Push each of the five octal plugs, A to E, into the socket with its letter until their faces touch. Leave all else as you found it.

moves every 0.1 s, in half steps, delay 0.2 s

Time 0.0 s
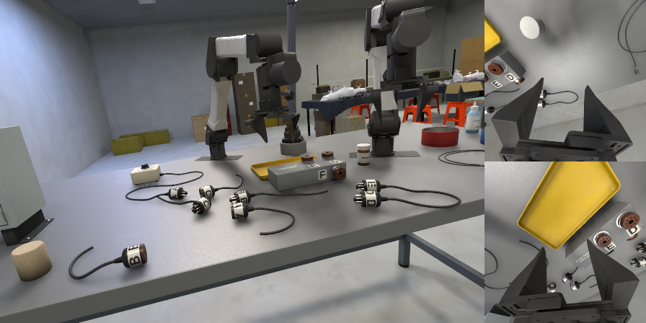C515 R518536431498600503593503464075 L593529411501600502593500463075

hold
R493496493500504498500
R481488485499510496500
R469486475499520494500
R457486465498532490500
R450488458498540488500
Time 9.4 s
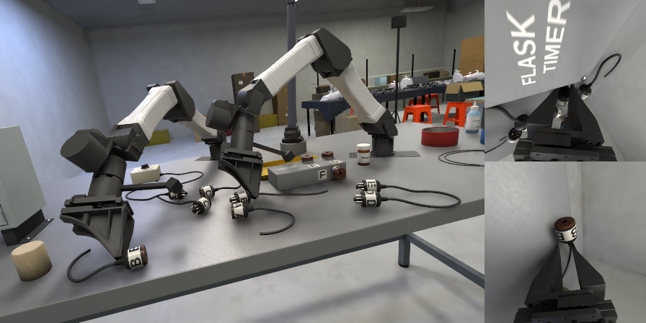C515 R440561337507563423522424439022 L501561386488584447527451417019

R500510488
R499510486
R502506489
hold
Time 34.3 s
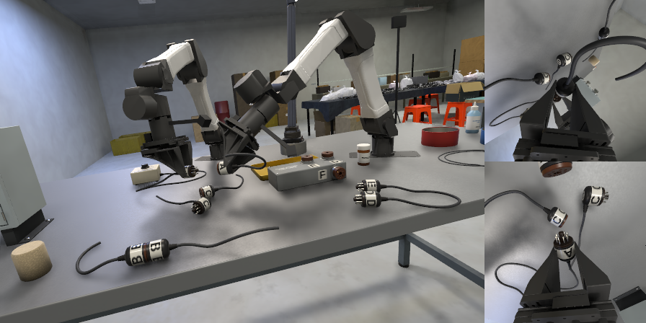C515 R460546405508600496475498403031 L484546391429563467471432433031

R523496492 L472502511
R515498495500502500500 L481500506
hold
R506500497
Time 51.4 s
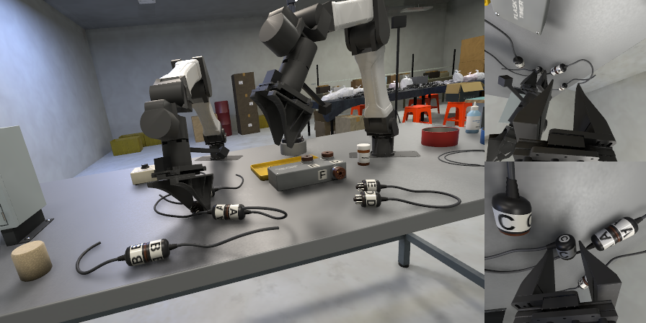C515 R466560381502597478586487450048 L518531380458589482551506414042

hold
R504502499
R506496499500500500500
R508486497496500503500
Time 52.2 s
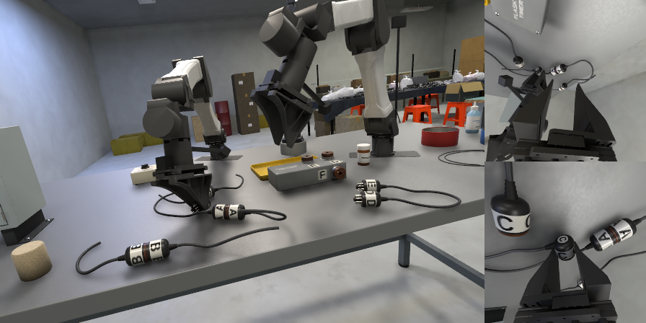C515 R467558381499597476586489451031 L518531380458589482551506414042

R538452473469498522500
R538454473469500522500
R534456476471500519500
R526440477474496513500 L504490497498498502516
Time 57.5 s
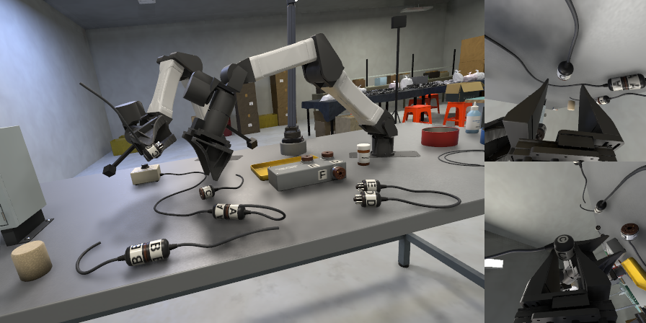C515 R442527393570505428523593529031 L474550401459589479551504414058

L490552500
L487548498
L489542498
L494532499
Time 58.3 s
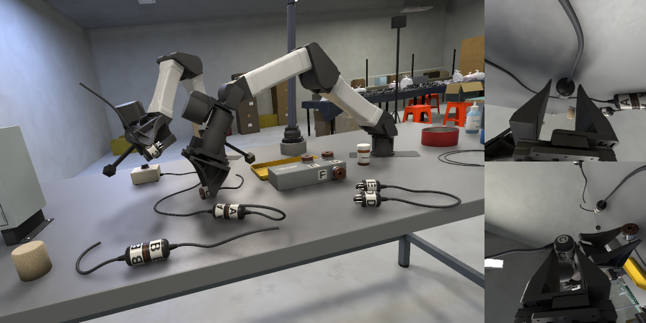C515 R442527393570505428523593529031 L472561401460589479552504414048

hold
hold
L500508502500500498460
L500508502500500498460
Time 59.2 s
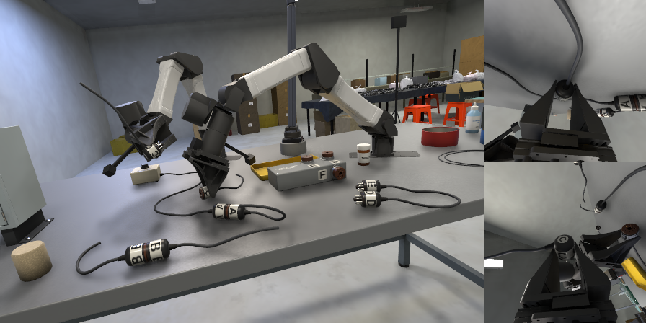C515 R442527393570505428523593529031 L472562401460589479552503414031

R502494498497502505500 L498466502505498505500
R504494499495502507500 L501452506510498508500
R511494502492502510500 L505446507519496517500
R515498503490502512500 L505440505527494524500
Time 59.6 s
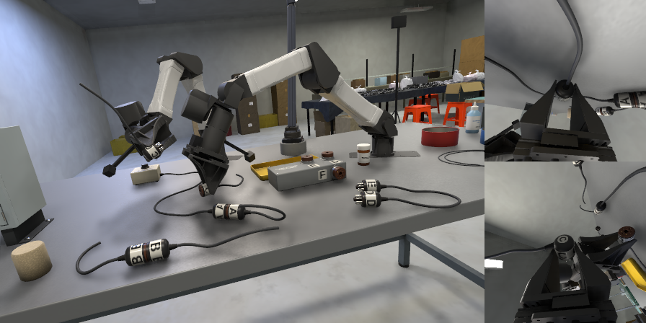C515 R442528392569506428523593529031 L472559401460590481552505415031

R517502503488502514500 L509442506531492527500
R517504503486502515500 L508448509534492529500
R519502503486504515500 L510456512536492528500
R519502503486504515500 L510462512536494528500
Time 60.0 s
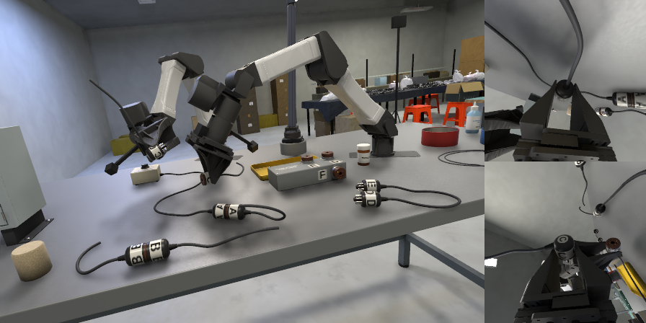C515 R445529393568507427516596524031 L474551403448586495553528420031

R520506500487504517500 L512468512535494526500
R523510502487502517500 L512468512537496526500
R525512502487502517500 L512470510537498526500
R525514504488502514500 L510470510538498528500
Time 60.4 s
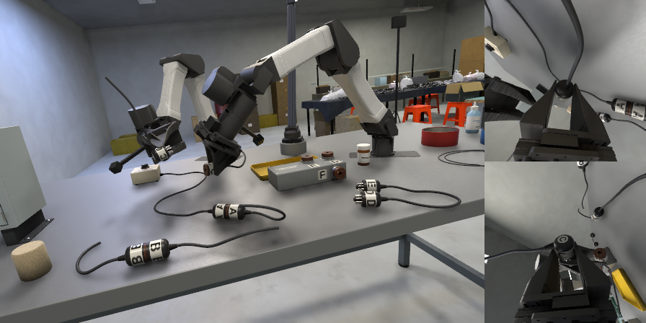C515 R448531393566507425509598517031 L476546405437577511550551430031

R525514504488504514500 L508470509538500528500
R525512506489504516500 L508472509537502526500
R527512505487504517500 L507476507537504524500
R530512507487504517500 L507482507539504524500
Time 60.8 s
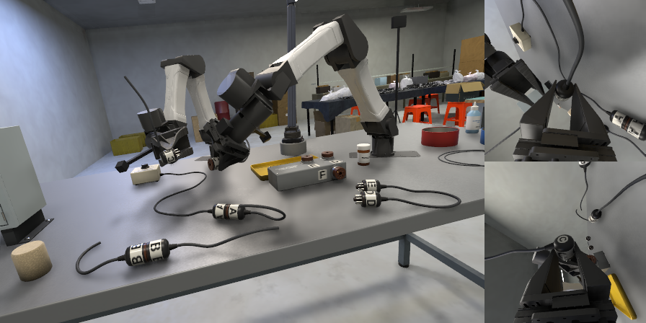C515 R452533394564508423502599512031 L478544407427564525543570443031

R532510508487504517500 L505482505539506524500
R536510510487502517500 L501482504539508524500
R536510510487502517500 L496484501534510520500
R536510510488502514500 L493486497529510517500
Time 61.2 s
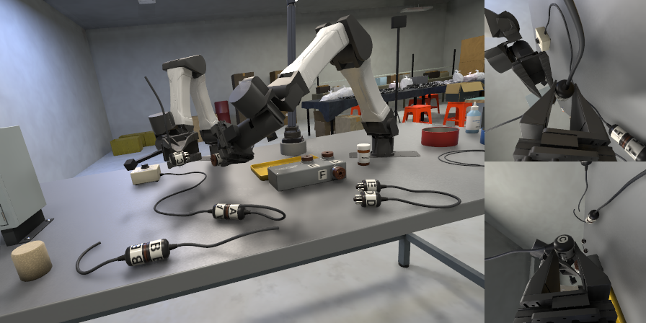C515 R458535396561509421492600505031 L479540408421545541530587462031

R535504512490502512500 L491492496523508512500
R531498513 L486494492
R522496510 L487494494
R513492506 L488492492501500504500
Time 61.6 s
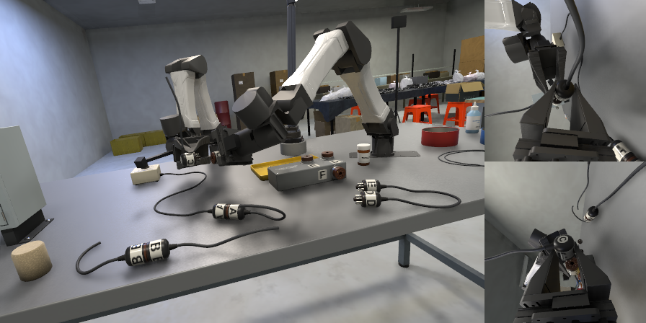C515 R463537398560509420485599500031 L478539408420533550522594474031

R507488503494500503500 L493490493
hold
R502490500
hold
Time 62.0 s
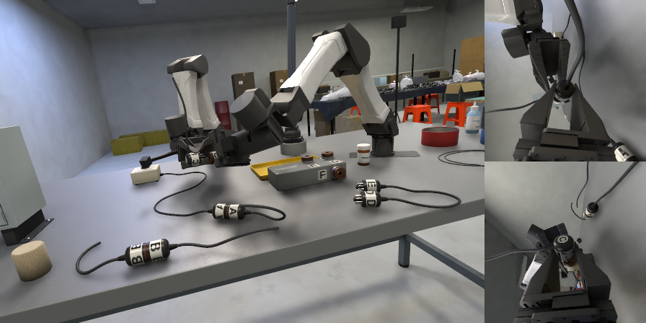C515 R465537398560509420485599500031 L477539407420532550522594474031

R502492500
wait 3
R506500497498500500500
R509504494500502500500
R511506494
R509504494500500498500
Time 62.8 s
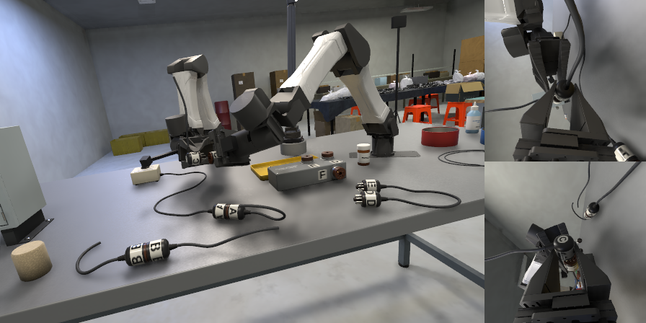C515 R466538398560509420485599500031 L477539407420532550522594474031

R512500500 L495494497
R513496504 L495494497498502502500
R513494506498498500500
R511492504 L499494496498500502500
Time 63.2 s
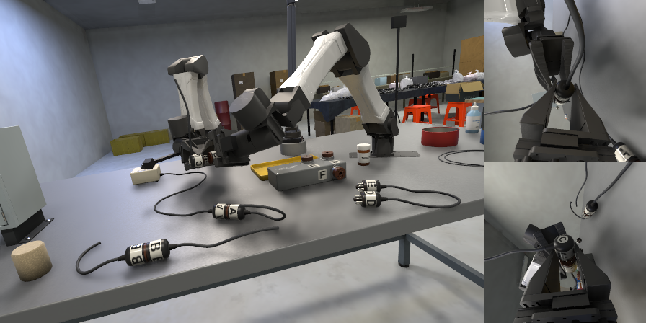C515 R467538398560509420486599501031 L476539407420532550521594474031

R510494500498496500500 L497492494497500505500
R512498498 L495494497
R512502500498496500500 L495494497
R513508504500494500500 L495492495497498505500
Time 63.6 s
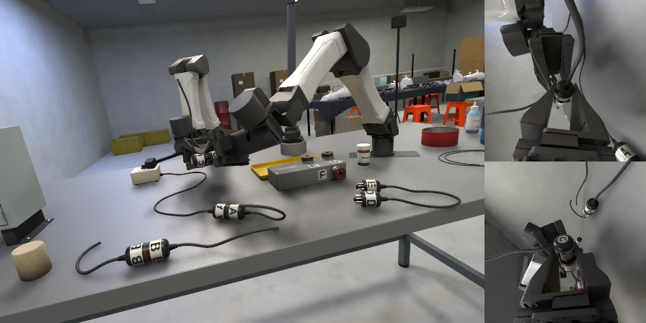C515 R468538398560509421486599501031 L476539407420532550521594473031

R514504508500494500500
R514498512498492500500 L494492491495498505500
R516496511
R522496508500492500500 L492490491493498505500
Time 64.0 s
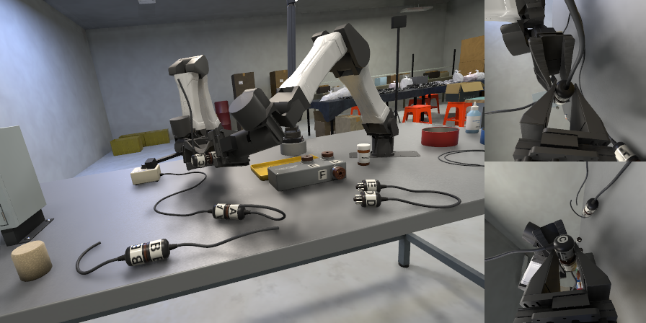C515 R468539398560509421486599500031 L476539407420532550521594474031

R525494506502490502500 L490488488
R532496507504486501500 L487490486489496508500
R537504512500484498500 L487488484487496508500
R540510517495482493500 L484490480485494509500
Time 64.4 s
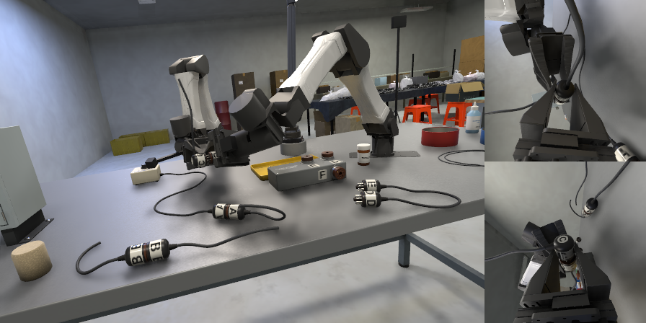C515 R469539399560510421485599501031 L476539407420532550522594474031

R544506519495480495500 L482488479483494509500
R548502518502478498500 L481488475
R543500515504480499500 L482486479
R537498512504482499500 L484486480487494508500
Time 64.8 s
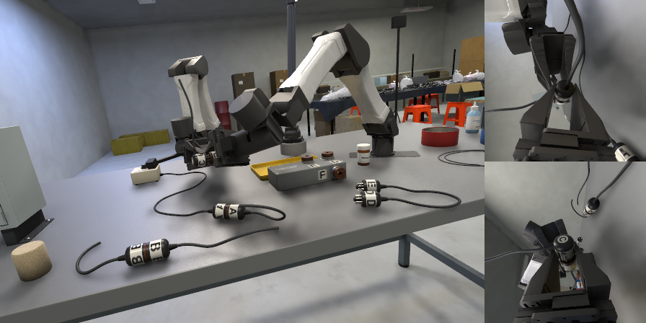C515 R469539399560507421486599499031 L476539407420532550521594473031

L484488479487494508500
hold
R539500511500482498500
hold
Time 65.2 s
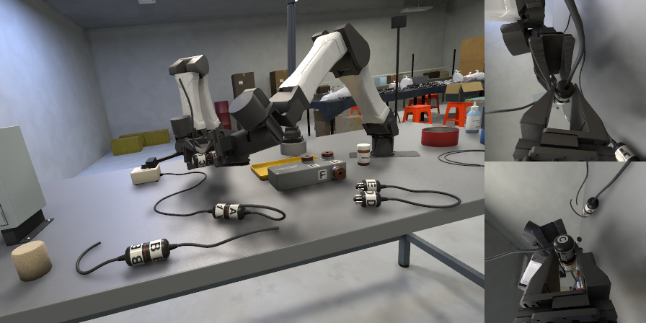C515 R469539399560509421486599500031 L476538407420532550521594474031

hold
R566508527501470496500 L469486465480490512500
R593516544504458491500 L455482451472486515500
R614522557508446488500 L449478440465486521500
R632526568512432488500 L446472428458482526500
R653528580514424487500 L440458423453472531500
R672528595514418487500 L431442413448462536500
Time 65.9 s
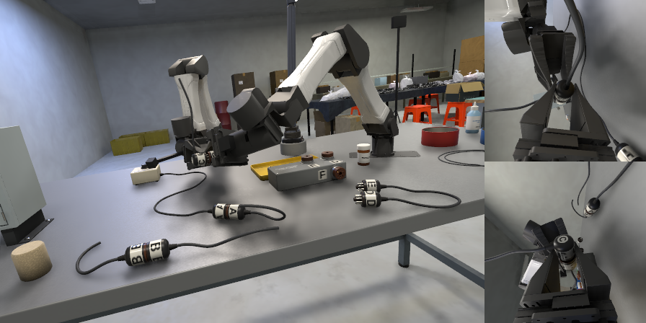C515 R469539399561507421488599499031 L475539406420532550520594473031

R688530608514410489500 L425430400444456539500
R705526622511400492500 L416416383438452538500
R715520634509386492500 L408412370432452539500
R725516646508374488500 L405410358426454540500
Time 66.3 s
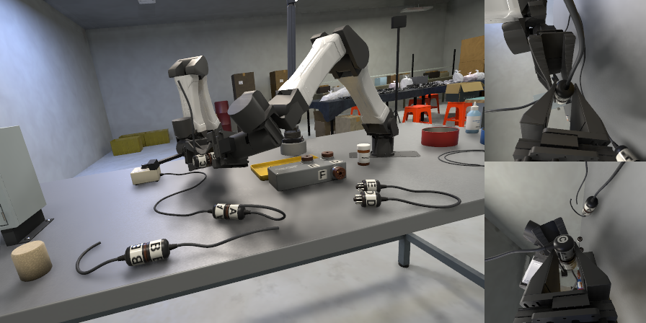C515 R470539400561507421489599500031 L475539407419531550519594473031

R726518650513366481500 L402410353419458545500
R727524656522362476500 L402414353415460550500
R733534663528362475500 L405410355417452556500
R738542671532366476500 L405402358418444562500
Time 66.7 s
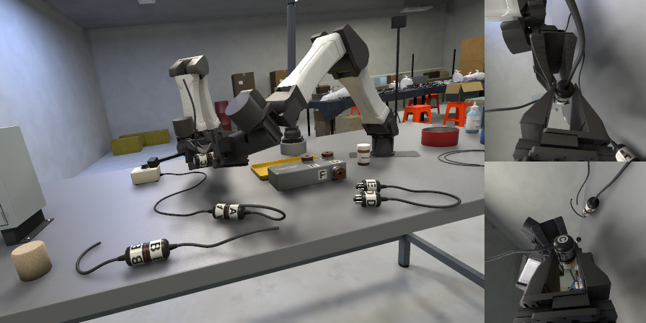C515 R471538400562506422486599497031 L475538406420533550521594473031

R740542672529370481500 L404396361422438561500
R742538672521372484500 L404390359424436554500
R740530670518366485500 L399392354423440546500
R738526673513358483500 L398400350420446541500
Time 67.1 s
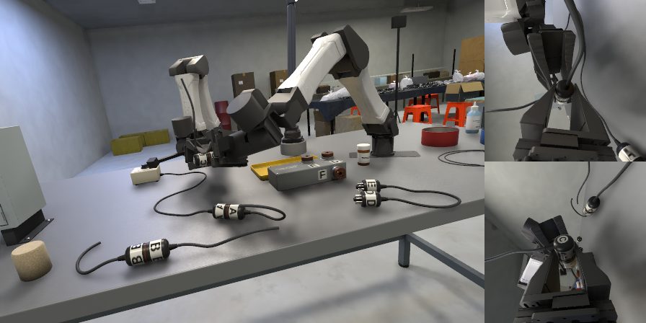C515 R472538400563507422487599498031 L475538405418530549518594472031

R738526673517354481500 L399404347418450541500
R737530675520352478500 L399410347416452543500
R737538679526352477500 L402414349417450547500
R740542680530354476500 L404410353418448551500
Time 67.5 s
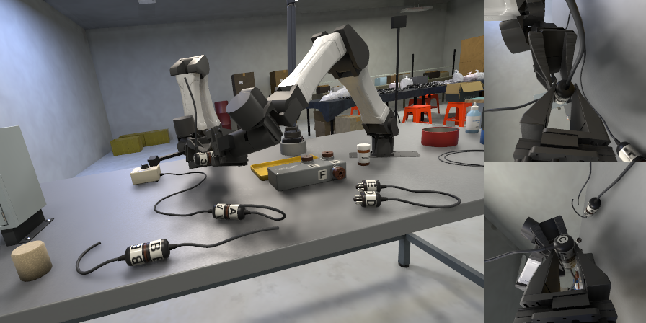C515 R472537400562506422486599496031 L474538405419532550519594471031

R742548682532358476500 L404406353420442555500
R744550684532362476500 L402406353420438555500
R744542684529362479500 L402406351422440553500
R742532680521360482500 L399404345419440549500
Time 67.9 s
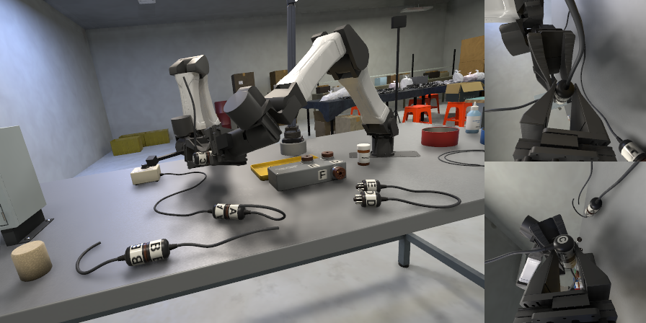C515 R472537399563506423488599497031 L474538405419532549519594470031

R741526676 L399402343
R738526673519362482500 L401402345419442549500
R721524655518374485500 L407412358425446544500
R703524636516386485500 L414422373432452539500
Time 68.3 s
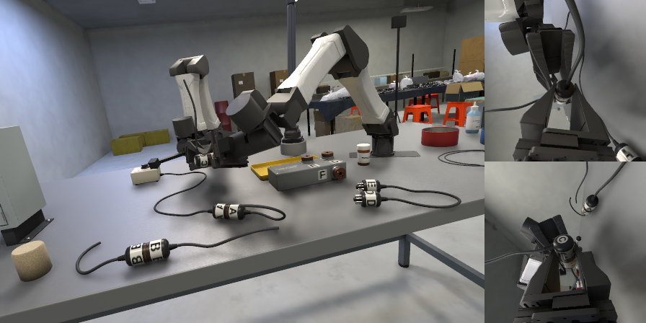C515 R472539400563507423488599499031 L475539405419532549519594471031

R685522615514398485500 L423434386439458533500
R664520597510412486500 L429446401446462530500
R643518582508424488500 L440456415454468525500
R622516568506436491500 L448464428461472521500
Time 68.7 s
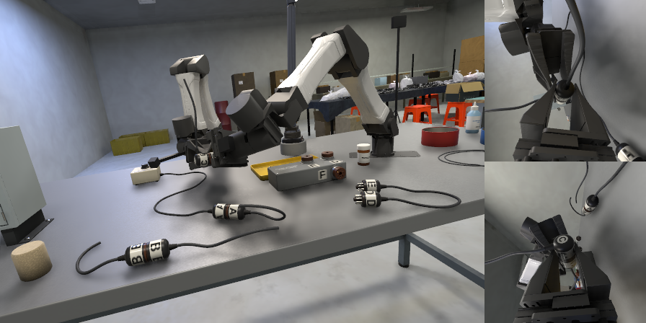C515 R472538400562508422487599499031 L475539406419532550519594471031

R601512551505448493500 L457472441469478518500
R578506537503460495500 L466480455476484512500
R555502523502472498500 L474484468483488509500
R530498511500486498500 L484488480493492505500
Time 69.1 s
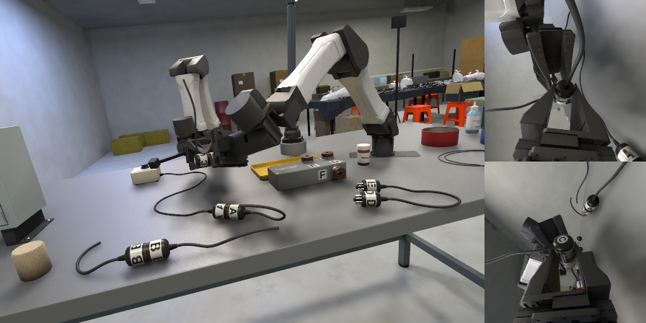C515 R471539399561508421487599499031 L475539406420532550520594472031

R506492499496498501500 L495492493500496502500
R486488490494508501500 L501496504506500499500
R482486489494510501500 L503498504508500497500
R486486490 L502498500
R501488496494500501500 L497496494502496500500
R513490502496494501500 L490494492498496502500
R513490504 L490494490
R513490502 L490494492498496502500
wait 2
R513490502496494501514 L493492495499500504500
R509490504 L497490496499502504500
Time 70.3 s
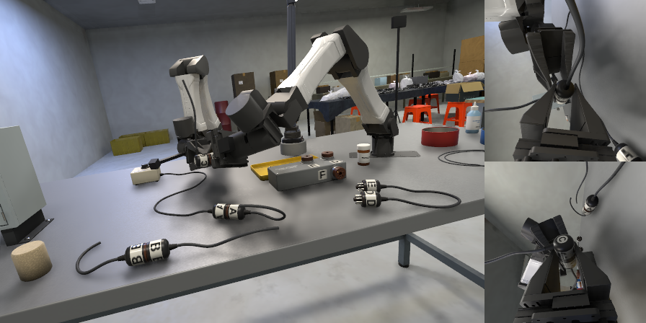C515 R470539399560508420487599500031 L476539407421532551521594472031

R499492514498498500500
R482496526500502500500
R469498544
R456494551500504500505 L498492498
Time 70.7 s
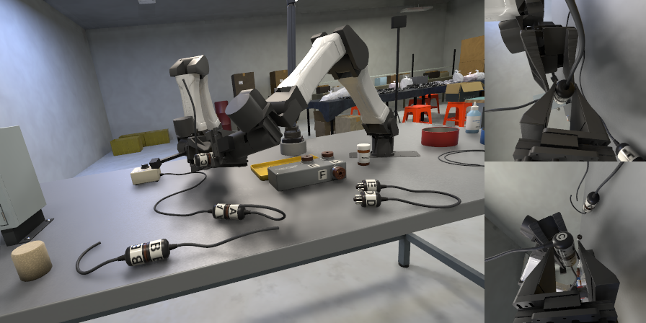C515 R470539400561508421487599500045 L476539406421532552520594472031

R432484527501510496500
R407474490503516491500
R387470470508526486500
R379468461509534484500
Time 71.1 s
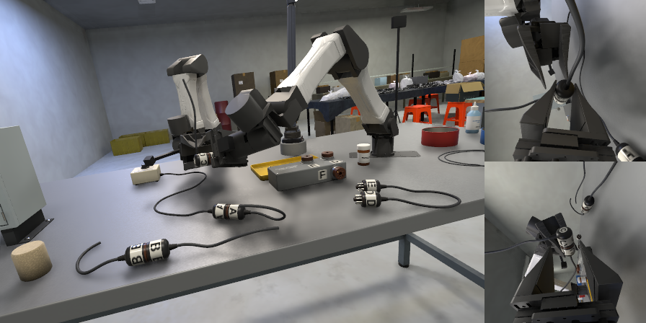C515 R461538406558508419488599501050 L476539407421532552520594472031

R384464464509538482500
R386464466509540482500 L496492499498500502500
R389464469509540482500 L494492499489498498500
R393462472507540481500 L493494493479494494500
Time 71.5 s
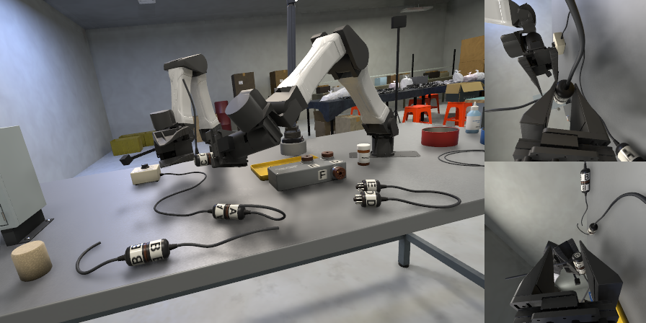C515 R439532399539508408500600509050 L475539407421532552520594472031

R402466475505538481500 L493496493470492489500
R411470477503534483500 L491496496463492486500
R422476482503530485500 L489498498461492485500
R432482486502526487500 L489500496458494483500
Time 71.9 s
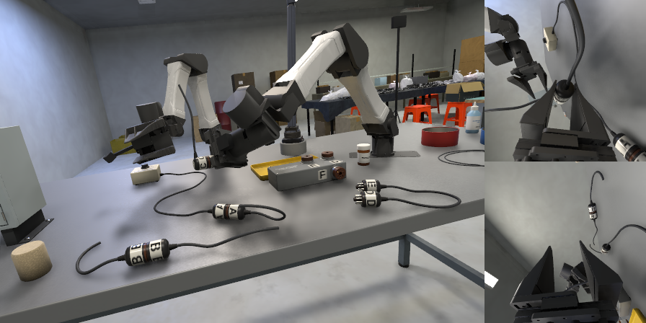C515 R424528395521509403512599512050 L475541406421543544527589462031

R445488488502524487500 L491508494460496481500
R451492488502520489500 L495512493460496481500
R458494491502518489500 L494512491460498481500
R464494492503516491500 L492512491460500479500
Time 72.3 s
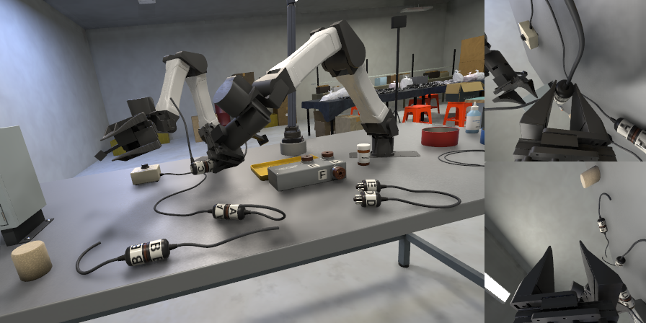C515 R414525392507509401521597510050 L474544405427562529540573445031

R470494493501512494500 L490506490460502479500
R473496495501510496500 L490510492460502479500
R483498497 L493516493460502479500
R489500498 L495522493462504478500
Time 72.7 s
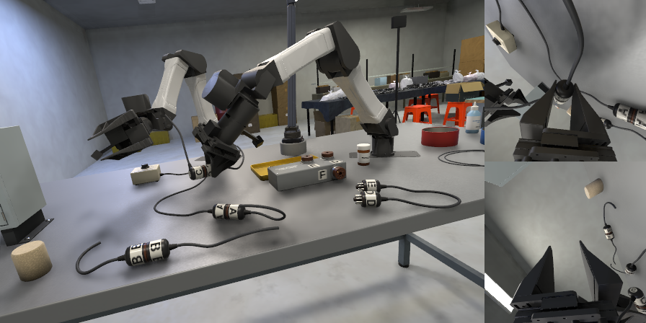C515 R408523391499510400526596509050 L473548403436576512549552430031

L494522491461504476500
L494520489461506476500
R494502501 L492520489461506476500
L492520489462508478500
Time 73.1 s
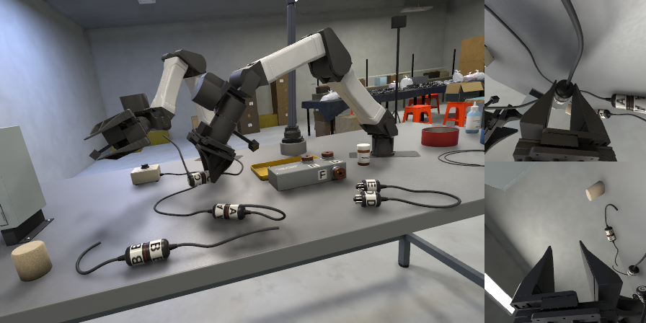C515 R407523391498510401526596509050 L473553402451587493554524419031

L492524491466506480500
L494524491471506483500
L493526493477504488500
L493528495
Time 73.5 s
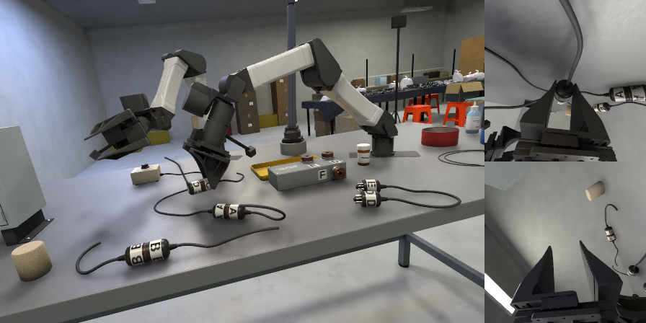C515 R407523391498510401527596509050 L473557400462590477552500415031

L493520497493502497500
L491512497
L489504498
hold
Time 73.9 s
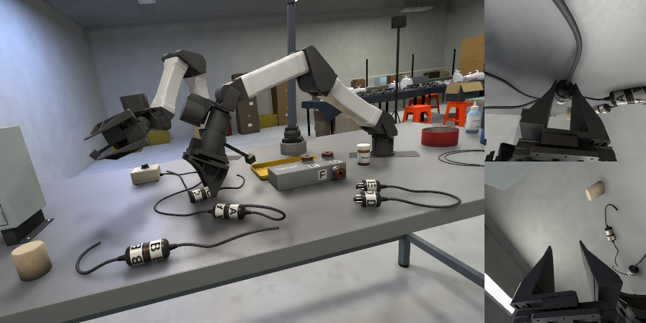C515 R407523391498510401527596509050 L473561400466590472551493414031

hold
L494504499498502502511
L498508498498502500500
L500514502500502498500
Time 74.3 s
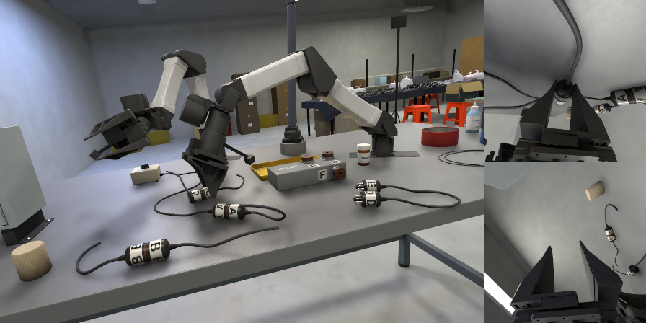C515 R407523391498510401527596509050 L473561399465589472551493414039

L503514506
hold
hold
hold
hold
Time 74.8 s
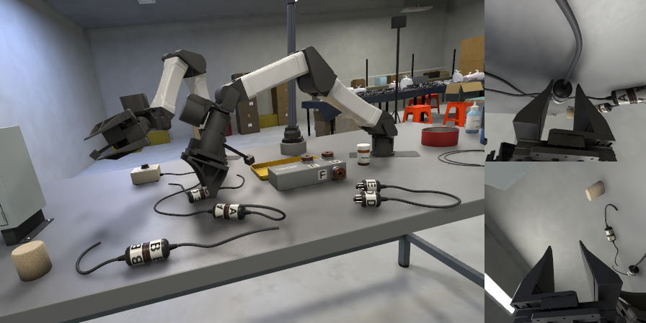C515 R407523391498510401527596509050 L472562399465589472551493414042

L505492505500500498500
L507472507500500500500
L514450512
L519432513500498500516
L530418509504492501500
L545412502509484503500
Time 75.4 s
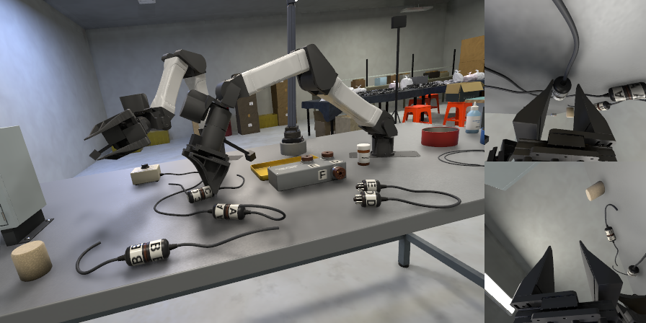C515 R407523391498510401527596509050 L475556401466590472551493414055

L553422501515474503500
L558442496519466503500
L563464491523460502500
L567476490524458500500
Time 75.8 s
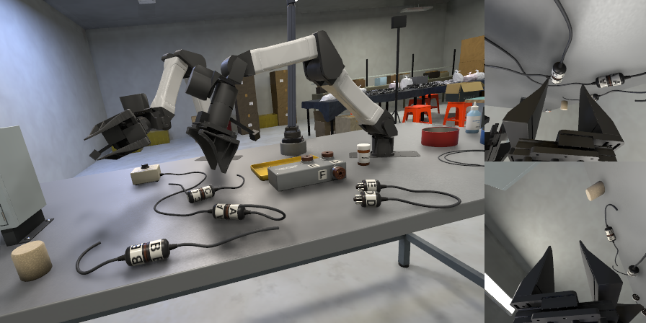C515 R407523391498510401527596509050 L482544401468591474562500421058

L568482492524458500500
L563480491525458502500
L566482492525458502500
L563484489525458502500
